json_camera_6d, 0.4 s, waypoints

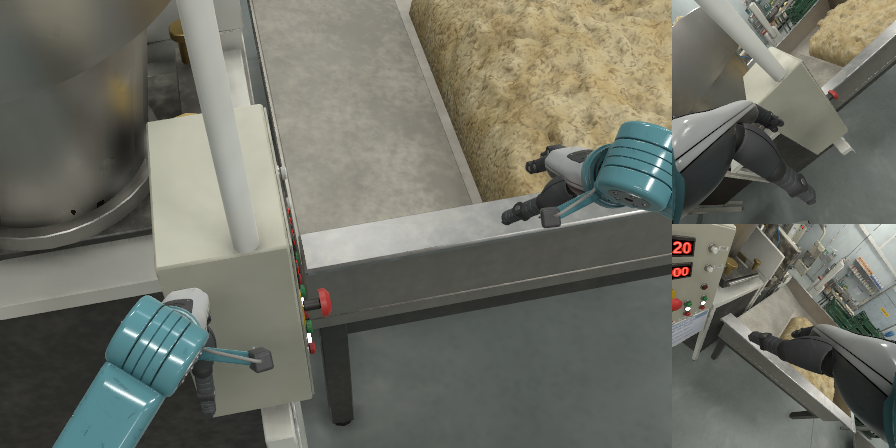R 265 -3 1048, 6 65 76, -18 -74 65, 64, tips 78 56 104, 25 131 110, 4 138 115. L -147 151 982, 6 65 76, 18 74 -65, 96, tips 15 12 123, 21 -106 124, 4 -106 125. Camera 2081, -6 -65 -76
{"right": {"position": [0.265, -0.003, 1.048], "rotation": [-0.982, 0.172, -0.073, -0.178, -0.743, 0.645], "gripper": 0.064, "thumb": [0.078, 0.056, 0.104], "index": [0.025, 0.131, 0.110], "middle": [0.004, 0.138, 0.115]}, "left": {"position": [-0.147, 0.151, 0.982], "rotation": [0.982, -0.173, 0.073, 0.179, 0.743, -0.646], "gripper": 0.096, "thumb": [0.015, 0.012, 0.123], "index": [0.021, -0.106, 0.124], "middle": [0.004, -0.106, 0.125]}}

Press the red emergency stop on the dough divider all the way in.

{"right": {"position": [0.265, -0.003, 1.048], "rotation": [-0.982, 0.172, -0.074, -0.178, -0.743, 0.645], "gripper": 0.024, "thumb": [0.059, 0.098, 0.078], "index": [0.022, 0.127, 0.111], "middle": [0.004, 0.138, 0.113]}, "left": {"position": [-0.146, 0.151, 0.982], "rotation": [0.982, -0.173, 0.073, 0.179, 0.742, -0.646], "gripper": 0.096, "thumb": [0.015, 0.012, 0.123], "index": [0.021, -0.106, 0.124], "middle": [0.004, -0.106, 0.125]}}
